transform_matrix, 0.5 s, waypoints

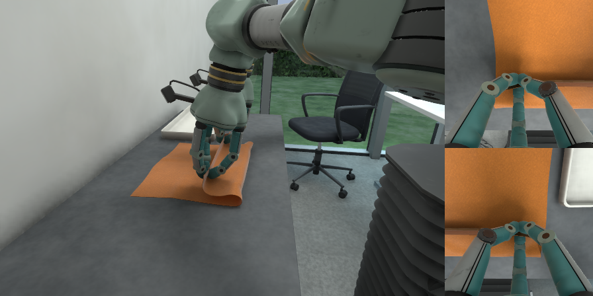R 616 -95 843, 21 0 -98, -49 -87 -10, 0, tips 0 -6 148, 4 3 149, -7 6 148. L 617 89 843, 21 0 -98, 49 -87 10, 0, tips 0 5 148, 5 -4 149, -9 -6 148. Base. Camera 519 543 1060, 14 -92 -36, -99 -16 1
right matrix: 0.846 -0.490 0.209 0.616 -0.501 -0.865 -0.002 -0.095 0.181 -0.103 -0.978 0.843; gripper: 0.000; thumb: 0.000 -0.006 0.148; index: 0.004 0.003 0.149; middle: -0.007 0.006 0.148
left matrix: 0.850 0.485 0.206 0.617 0.496 -0.868 -0.001 0.089 0.179 0.103 -0.979 0.843; gripper: 0.000; thumb: 0.000 0.005 0.148; index: 0.005 -0.004 0.149; middle: -0.009 -0.006 0.148
base: 0.000 0.000 0.000

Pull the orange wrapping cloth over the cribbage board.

right matrix: 0.846 -0.491 0.208 0.619 -0.501 -0.865 -0.002 -0.095 0.181 -0.103 -0.978 0.844; gripper: 0.033; thumb: 0.000 0.014 0.134; index: -0.022 -0.012 0.126; middle: 0.018 -0.010 0.127
left matrix: 0.850 0.485 0.208 0.620 0.495 -0.869 0.000 0.088 0.181 0.103 -0.978 0.843; gripper: 0.033; thumb: 0.000 -0.016 0.134; index: -0.021 0.012 0.126; middle: 0.016 0.010 0.128
